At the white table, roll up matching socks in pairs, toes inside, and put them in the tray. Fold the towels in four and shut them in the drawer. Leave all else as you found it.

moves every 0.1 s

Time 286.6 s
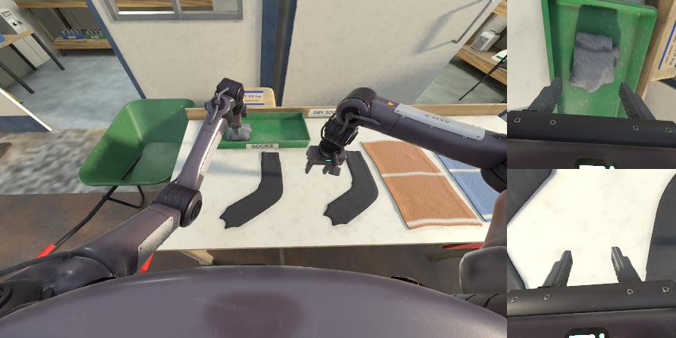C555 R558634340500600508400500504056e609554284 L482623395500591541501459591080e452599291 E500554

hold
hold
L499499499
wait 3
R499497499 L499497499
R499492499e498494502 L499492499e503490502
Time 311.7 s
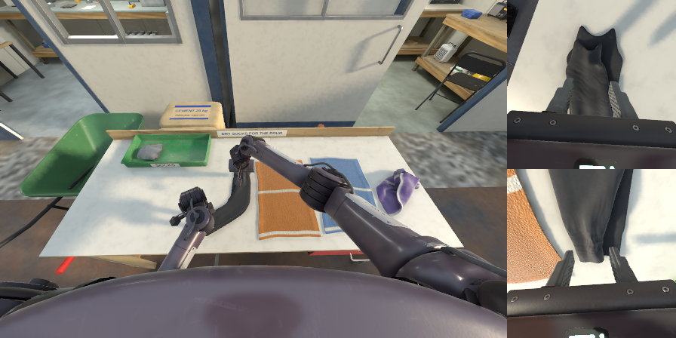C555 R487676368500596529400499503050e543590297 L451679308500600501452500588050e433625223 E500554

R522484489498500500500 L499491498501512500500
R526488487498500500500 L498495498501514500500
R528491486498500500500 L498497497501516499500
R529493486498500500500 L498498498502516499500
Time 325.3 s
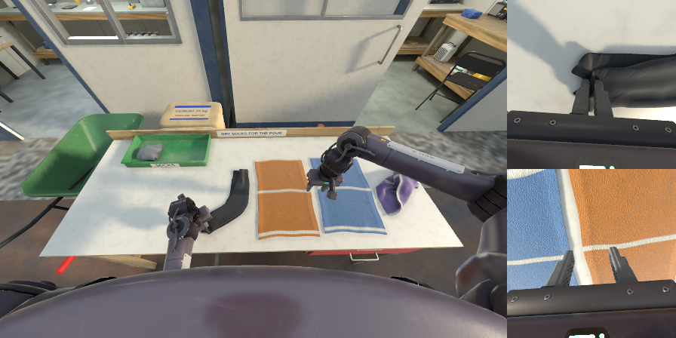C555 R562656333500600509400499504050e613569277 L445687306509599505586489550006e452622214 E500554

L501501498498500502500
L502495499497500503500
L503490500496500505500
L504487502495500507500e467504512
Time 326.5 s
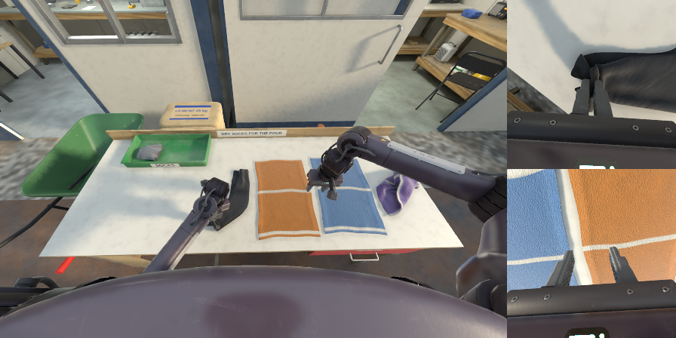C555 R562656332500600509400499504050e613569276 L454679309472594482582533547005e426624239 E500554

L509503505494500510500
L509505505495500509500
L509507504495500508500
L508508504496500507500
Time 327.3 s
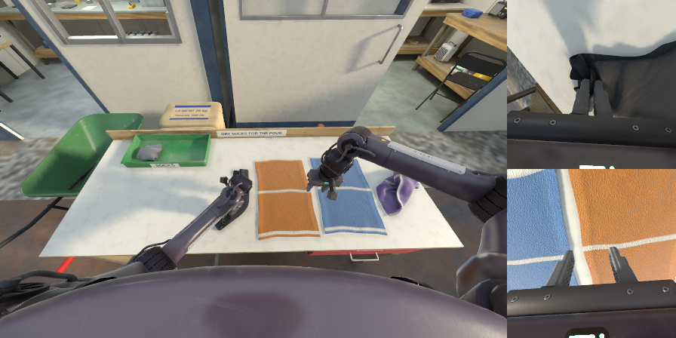C555 R562656332500600509400499505050e613569276 L461684313451582470571557541006e435622257 E500554

L500500499500500500500
hold
hold
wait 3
L500499500501500500514
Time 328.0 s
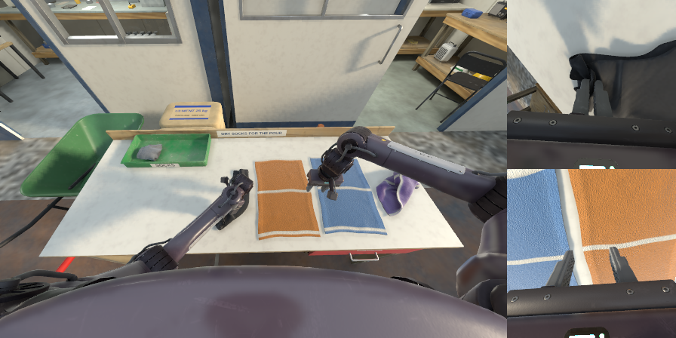C555 R562656332500600509400499504050e613569276 L461684313451582470571558541006e436622258 E500554

L501498502
L500498502501501500500
hold
hold
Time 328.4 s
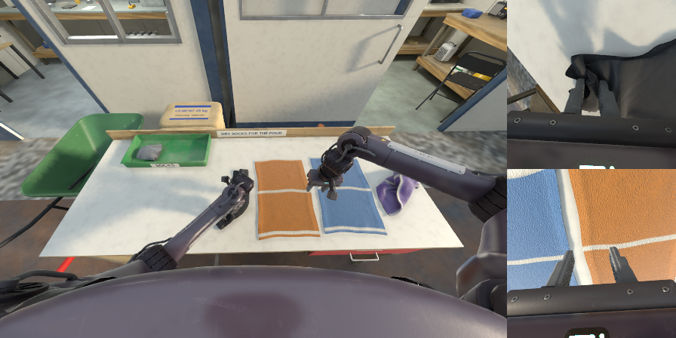C555 R562656332500600509400499504050e613569276 L461684314450582471571557541019e435622258 E500554

hold
hold
hold
L501497500501499499500
L504494501501499498500
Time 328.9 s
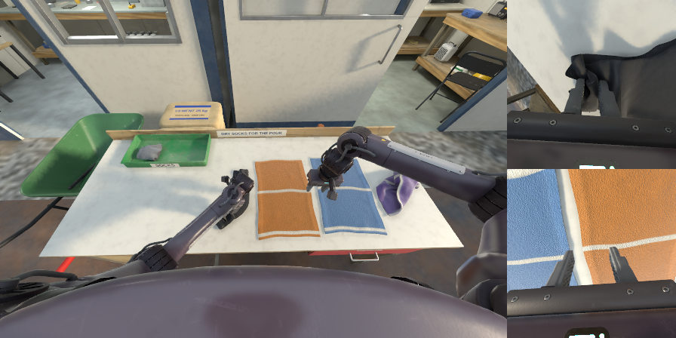C555 R562656332500600509400499504050e613569276 L462683314451582472571557542020e435622258 E500554

L506491503502500496500
L507488504503500494500
L504489501505500492500
L500490499506500489500
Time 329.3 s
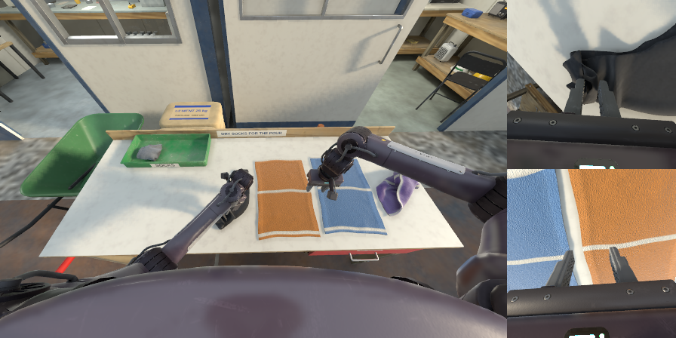C555 R562656332500600509400499504050e613569276 L464679316458588475576548544020e435623255 E500554

L496491497507500488500
L495491497508500487500
L495492496508500487500
L495493496508500487500
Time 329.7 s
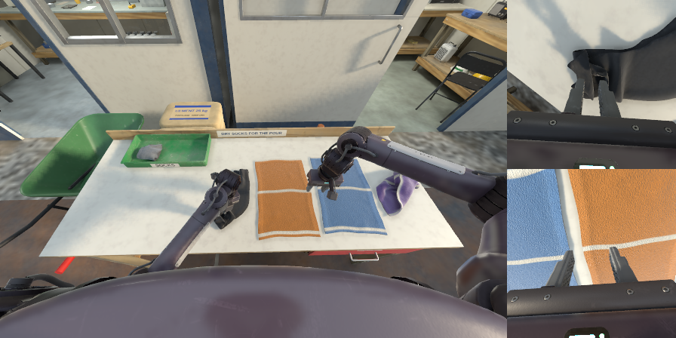C555 R562656332500600509400499504050e613569276 L463675315477596486583527549020e432625243 E500554

L493496496508500487500
L492498495508500487500
L491500494508500487500
L491500494508500486500
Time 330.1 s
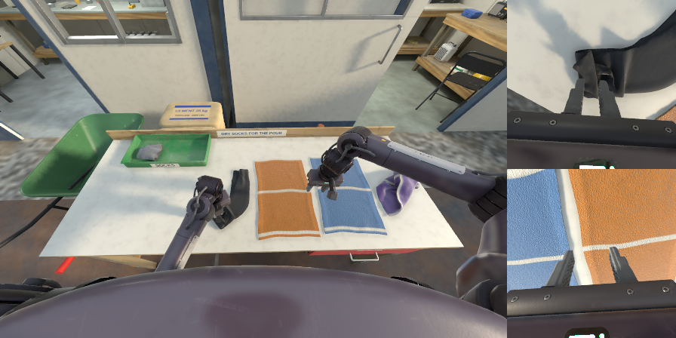C555 R562656332500600509400499504050e613569276 L460674313497600498586504550020e436625227 E500554

L491500494508500487500
L491500494507500488500
L493500495505500492500
hold
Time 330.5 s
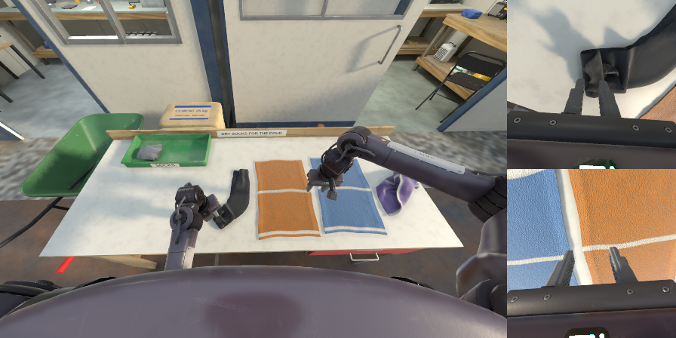C555 R562656332500600509400499504050e613569277 L457674312514599508585483550020e453623216 E500554

hold
hold
hold
hold
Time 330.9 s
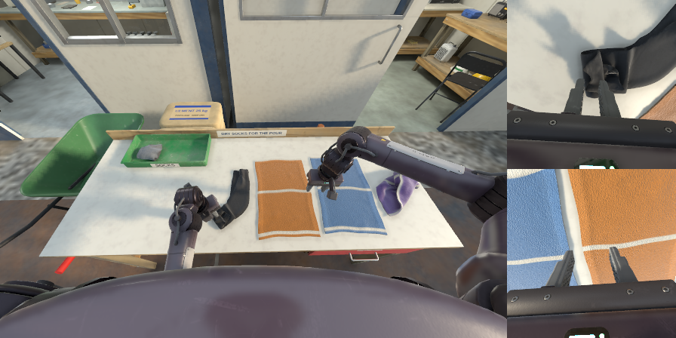C555 R562656332500600509400499504050e613569276 L457674311514599508585484550020e453623216 E500554

hold
R499496499 L499500499
R499491499e498493502 Le500493502
R499487499e498488502 Le501487502
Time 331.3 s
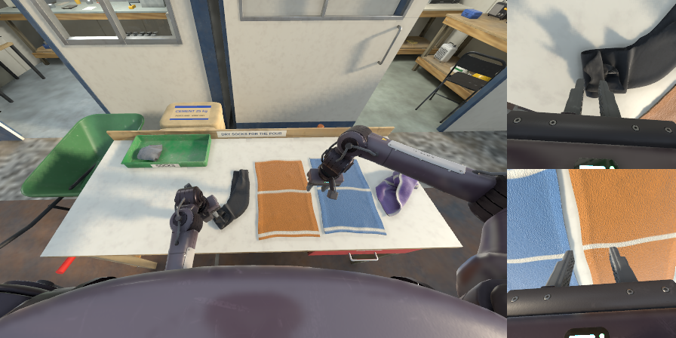C555 R562655332500600509400499505050e613570276 L456676311514599508585484550020e453624216 E500554

R499487499e498487502 Le501486502
R499490498e498490502 Le501490502
R499493499e498494502
hold
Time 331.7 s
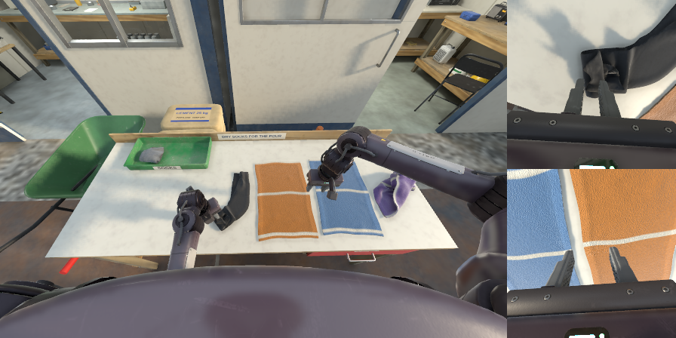C555 R562656332500600509400499505050e613569277 L456681311514599508585484550020e453623216 E500554

hold
hold
hold
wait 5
R499497499 L499497499
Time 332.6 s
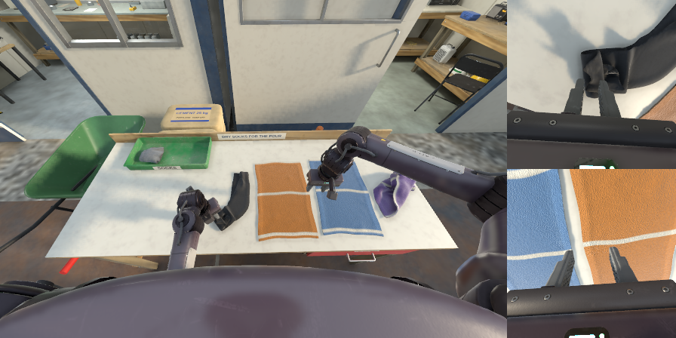C555 R562656332500600509400499504050e613569277 L456680311514599508585484550020e453623216 E500554

R499490499e499492502 L499490499e500492502
R499482498e498483502 L500482499e500483502
R499477498e498479502 L499478499e500479502
R499478498e498480502 L499479499e500480502
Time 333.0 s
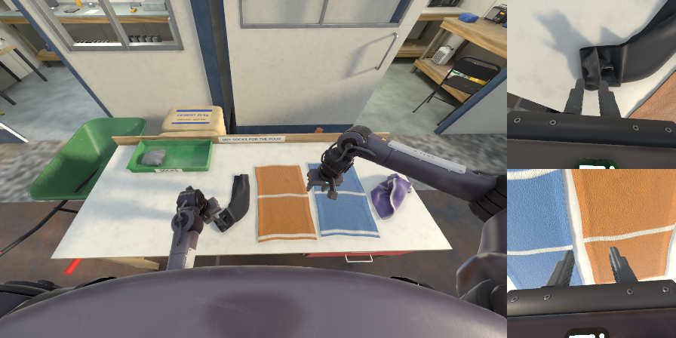C555 R562655332500600509400499504050e613570276 L456680311514599508585484550020e453624216 E500554

R499483499e498482502 L499483499e500482502
R499491499 L499491499e500489502
hold
hold
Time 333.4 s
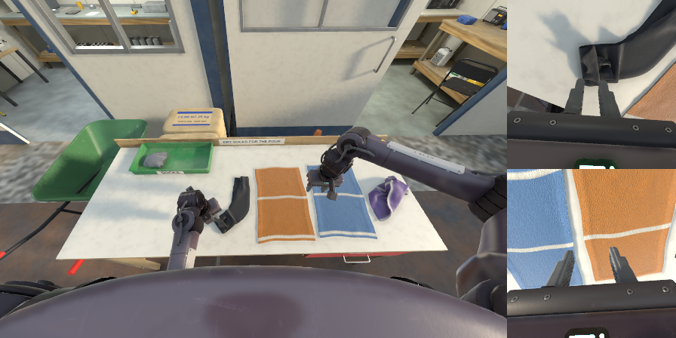C555 R562656332500600509400499505050e613569277 L456681311514599508585484550020e453623216 E500554

hold
hold
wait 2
L496501501501499501500
L492503505503499502500
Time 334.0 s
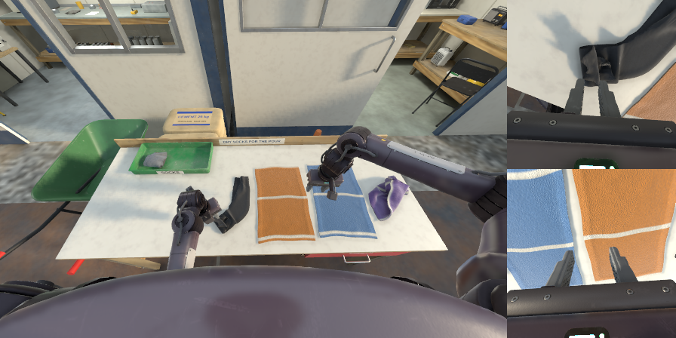C555 R562656332500600509400499504050e613569277 L456681312514599509585484550020e453623216 E500554

L490505507504500503500
L488506508505500504500e485502502
R499499499 L487506510507500503500e481502501
L488507509508500501500e480502502
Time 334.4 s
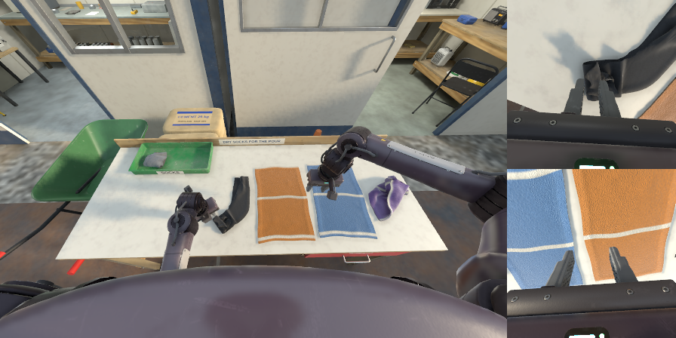C555 R562656332500600509400499504050e613569276 L451683316508598517586484549020e447624216 E500554

L490508506507500499500e479502502
L492508503506501498500e478501502
L495507498505501495500e478500502
L497507492502501493500e478499503
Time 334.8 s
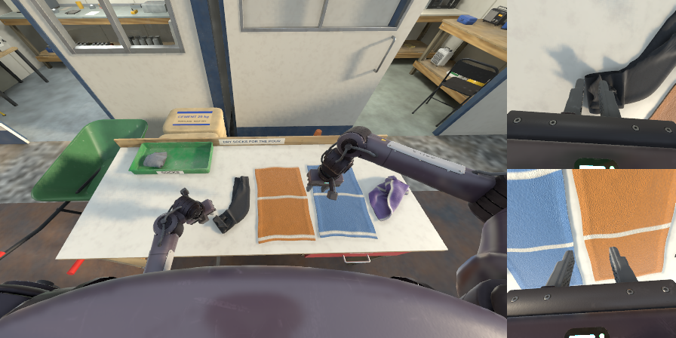C555 R562656332500600509400499504050e613569276 L448687318512596526585477547020e437624216 E500554

L498507487500501492500e479498504
L498506484498501492500e481498504
L498504481496501492500e483498504
L499502481495501493500e486498505
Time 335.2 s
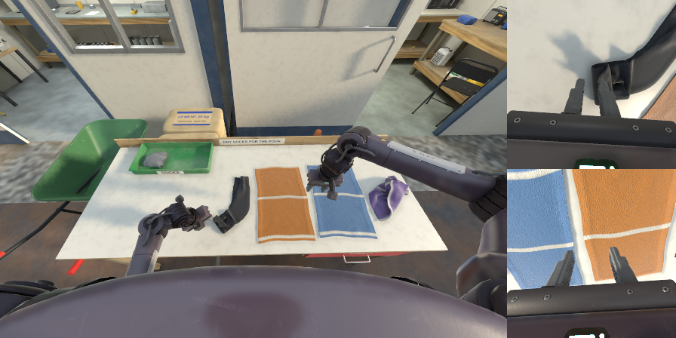C555 R562656332500600509400499504050e614569277 L448690311523595523583468546020e428622216 E500554

L498502483495501494500e489499504
R500499499 L498501488496500496500e492500504
L499500493498500498500
hold
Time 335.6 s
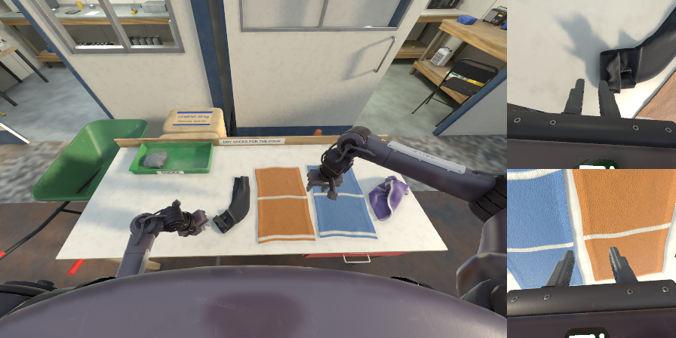C555 R562656332500600509400499504050e614569276 L447690306529594518581466548020e424622217 E500554

hold
hold
hold
L499503498500500500522
L499507498499500501500
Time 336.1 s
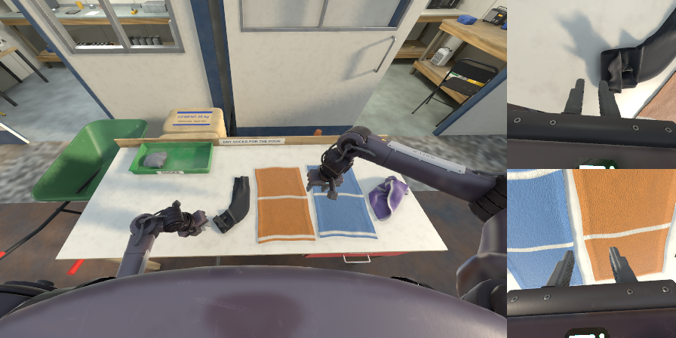C555 R562656332500600509400499504050e614569276 L447691306529594517581466548020e424622217 E500554

L499511498499500502500
L499514499499500502500
L499516498498500502500
L499515499499500503500
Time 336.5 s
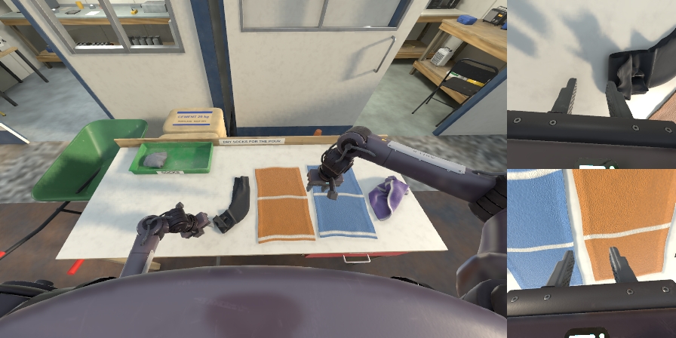C555 R562656332500600509400499504050e614569276 L447698306526595514582470548042e423622218 E500554

L500513500499500503500
L502511500499500502500
L505507502499500502500
L509503504
